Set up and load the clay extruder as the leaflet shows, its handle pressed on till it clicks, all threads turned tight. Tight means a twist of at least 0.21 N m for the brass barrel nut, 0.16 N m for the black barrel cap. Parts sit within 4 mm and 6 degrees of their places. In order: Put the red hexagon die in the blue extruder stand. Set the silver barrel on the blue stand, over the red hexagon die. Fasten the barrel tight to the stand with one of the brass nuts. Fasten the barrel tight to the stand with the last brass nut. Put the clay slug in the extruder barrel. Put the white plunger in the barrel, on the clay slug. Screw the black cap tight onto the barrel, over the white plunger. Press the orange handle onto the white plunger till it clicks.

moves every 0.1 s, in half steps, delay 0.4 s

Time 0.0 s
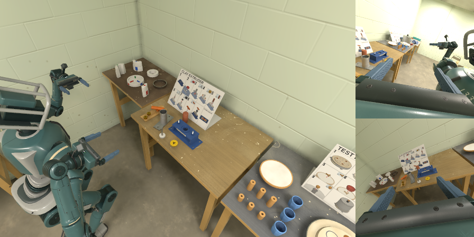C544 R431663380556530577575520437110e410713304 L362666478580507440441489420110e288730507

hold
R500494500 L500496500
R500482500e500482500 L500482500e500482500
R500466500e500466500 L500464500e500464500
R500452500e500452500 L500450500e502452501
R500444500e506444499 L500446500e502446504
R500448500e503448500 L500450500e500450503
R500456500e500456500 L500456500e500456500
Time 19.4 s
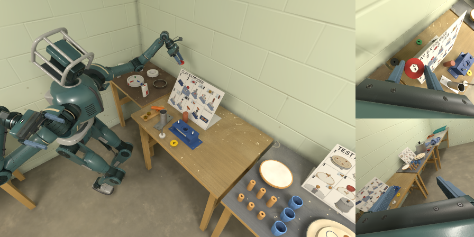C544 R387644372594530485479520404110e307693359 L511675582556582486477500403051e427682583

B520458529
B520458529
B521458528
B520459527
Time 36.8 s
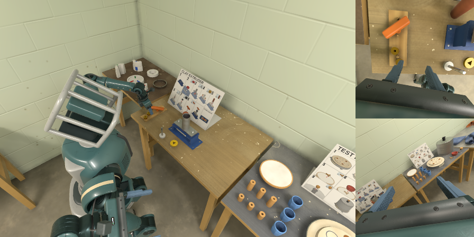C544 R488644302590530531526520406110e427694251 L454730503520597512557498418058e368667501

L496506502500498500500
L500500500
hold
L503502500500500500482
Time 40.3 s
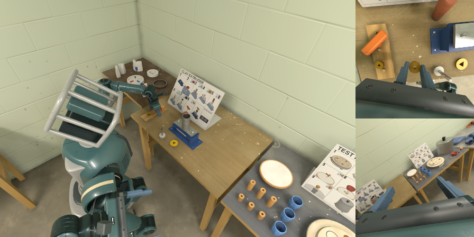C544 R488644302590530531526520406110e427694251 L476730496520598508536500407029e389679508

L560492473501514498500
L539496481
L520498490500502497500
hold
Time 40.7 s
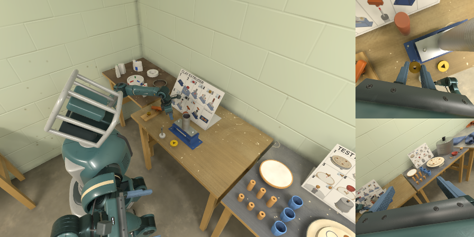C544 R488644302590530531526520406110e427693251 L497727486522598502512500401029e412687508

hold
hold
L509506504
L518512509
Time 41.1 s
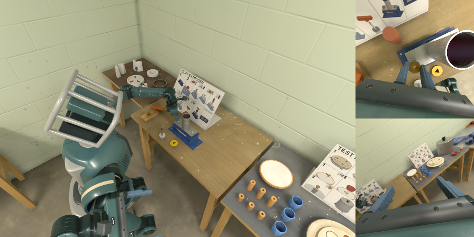C544 R488644302590530531526520406110e427693251 L505726483523597502507500400029e422689506

L515518506
L505520504
L500520503
L500518503
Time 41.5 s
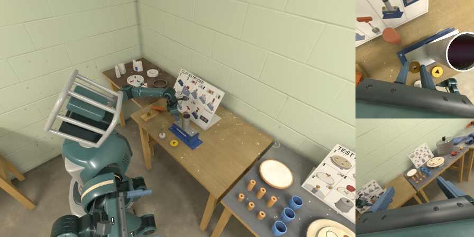C544 R488644302590530531526520406110e427694251 L506727483524597502507500400029e423689506

L500512500
hold
hold
L499502502492510504504
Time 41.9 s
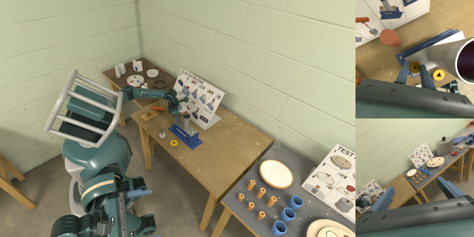C544 R488644302590530531526520406110e427694251 L508731484524597501507499400029e423690505

L499502502484522508500
L499500502478528509500
L500498503480530507500
L499496504489542502500
L499496504502560494504
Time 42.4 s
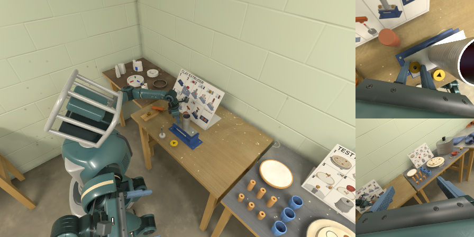C544 R488644302590530531526520406110e427694251 L508732484523597499505498400029e424691505

L499496504511584486500
L499498504517602480500
L499498504520610480500
L499498504520614480500
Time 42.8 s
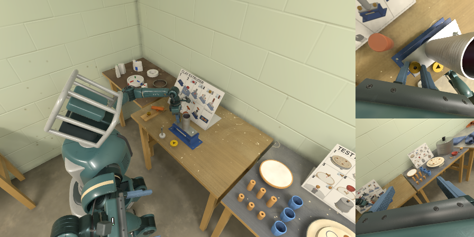C544 R488644302590530531526520406110e427694251 L507732483516597485486487402030e425691504

L500498503521614478500
L500498503521614478500
L499496502519614477500
L498496499518614479500
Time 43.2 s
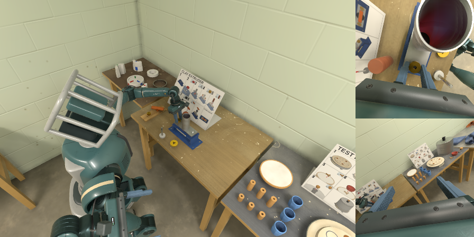C544 R488644302590530531526520406110e427693251 L507732484515597482424500435030e425691504

L497498500518614479500
L497498500518614479500
L497500500518614479500
L494500501519610482500
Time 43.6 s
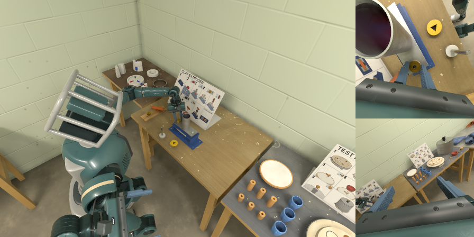C544 R488644302590530531526520406110e427694251 L508732484515597483402517511029e426690504

L494500501516592485500
L496500502511570488500
L495500504506540495500
hold
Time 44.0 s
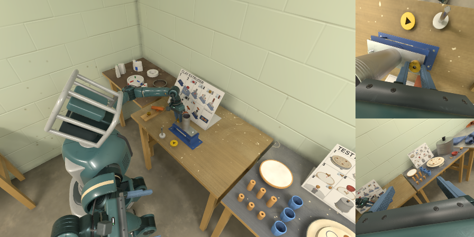C544 R488644302590530531526520406110e427693251 L508732484516597482444524580029e425690505

L495500504502502501500
hold
L495502504502498501512
L495502504499490504500
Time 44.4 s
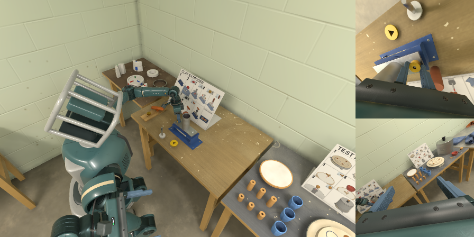C544 R488644302590530531526520406110e427694251 L508732483516597482493519598029e425690505

L497500500496478505500
L501498498491452508500
L500500500489428512500e499494502
L500500500485408516500
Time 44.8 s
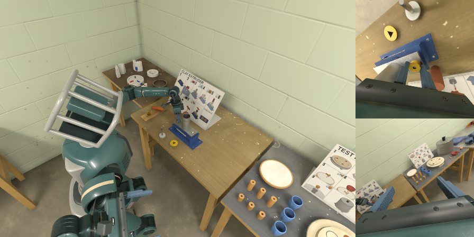C544 R488644302590530531526520406110e427694251 L508732483516597482495519598030e425690505

L500500500483396520500
L500500500480388520500
L500500500480386520500
L500500500482386521500
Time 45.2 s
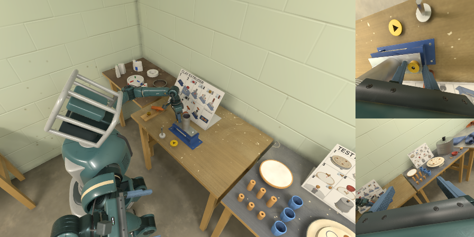C544 R488644302590530531526520406110e427693251 L507732484516597483463522590041e425689505

L500500500482386521500
L500500500481388518500
L500500500481388518500
L500500500482386521500
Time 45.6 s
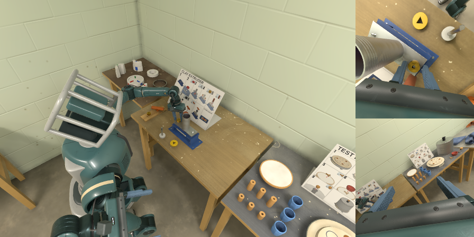C544 R488644302590530531526520406110e427694251 L507732484516597482409521535041e425690505

L501500498482386521500
L500500500480386520500
L500500500481386518500
L500500500482386521500
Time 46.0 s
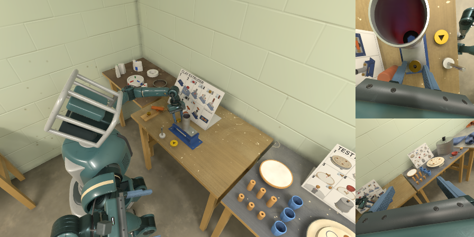C544 R488644302590530531526520406110e427694251 L507732484516597483411507456041e425690505

L500500500482388521500
L500500500482388521500
L500500500483386520500
L500500500481386518500
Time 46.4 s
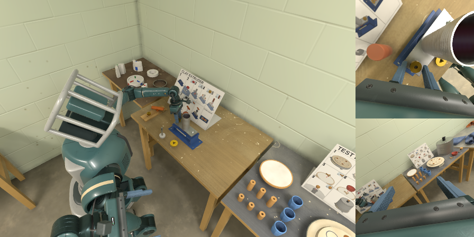C544 R488644302590530531526520406110e427694251 L507732484516597482472487405041e425691504

L500500500481386518500e499496502
L500500500480386520500
L500500500482388521500
L500500500482388521500
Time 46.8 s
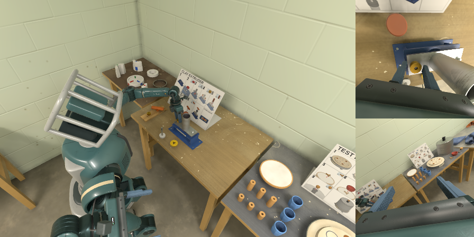C544 R488644302590530531526520406110e427694251 L507732484515597483551477417041e426692504

L500500500482386521500
L500500500480386520500
L500500500481392518485
L500500500486420515500
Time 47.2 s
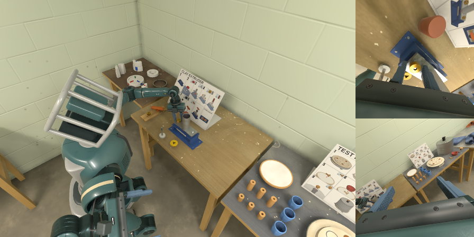C544 R488644302590530531526520406110e427694251 L507732484516597483597481483041e425692504

L498500499494456508500
L500500500499494502500
L502500501504522495500
L502500501510554490497
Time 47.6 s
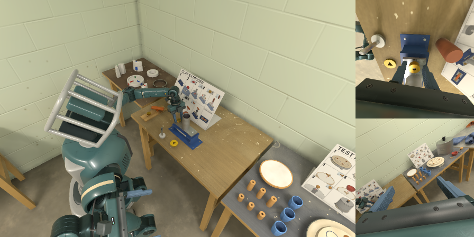C544 R488644302590530531526520406110e427694251 L507732484516597482580498560040e425693504

L502500501514578485497
L502500501516596482506
L500500500517604480500
L500500500518610479500
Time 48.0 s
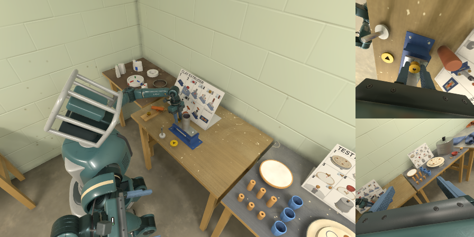C544 R488644302590530531526520406110e427694251 L507732484515597482570502571028e426693504

L500502500518610479500
L498502499518610479500
L497502500518610479500
L497502500518612479500
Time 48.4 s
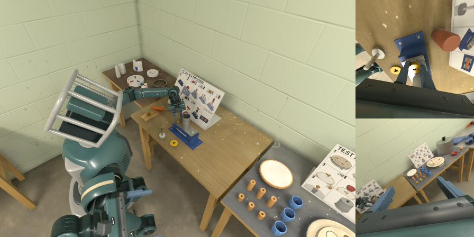C544 R488644302590530531526520406110e427694251 L507732484515597482598487512029e426692504

L497502500517612480500
L496502502519610482500
L496502502519610482500
L495502504519610482500
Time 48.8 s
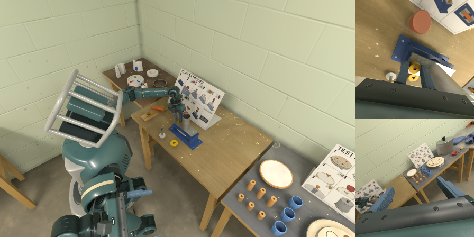C544 R488644302590530531526520406110e427694251 L508732484516597483575477438029e426692504

L495502504519610482500
L495504504520610480500
L496504505520608480500
L496502505519608482500
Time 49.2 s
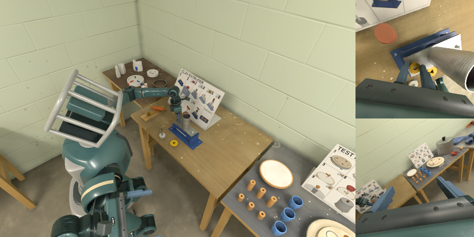C544 R488644302590530531526520406110e427694251 L508731483516597482504481402029e426691504

L498502506520610483500
L498500506520610480500
L498500506521610478500
L498500506519610477500
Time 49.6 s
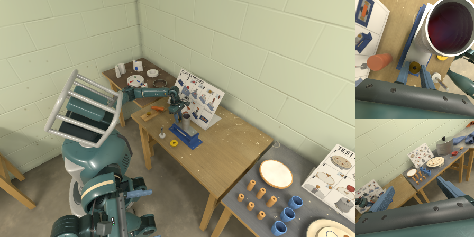C544 R488644302590530531526520406110e427694251 L508732483516597482431498427028e425691504

L499500504518610479500
L499500504518608479500
L499500504518608479500
L499500504518610479500
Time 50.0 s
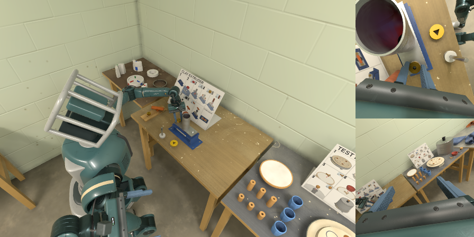C544 R488644302590530531526520406110e427694251 L508732483515597482402513488029e426690504

L499500504520608480500
L498500503516590482500
L498500503512568487500
L498500503508540493500
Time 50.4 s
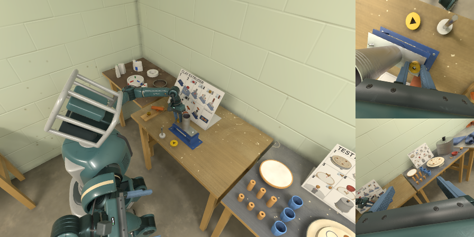C544 R488644302590530531526520406110e427694251 L508732483515597482432523569029e425690504

hold
hold
hold
L498500503499490502512
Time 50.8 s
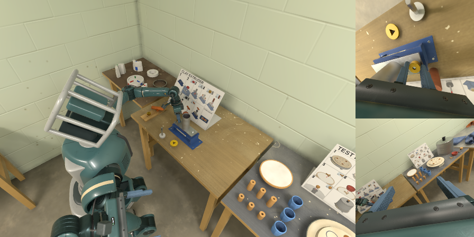C544 R488644302590530531526520406110e427694251 L508732483516597482491520598029e425690505

L498500503496476505500e498490503
L499500502493452510500
L500500500489428514500
L500502500485408516500
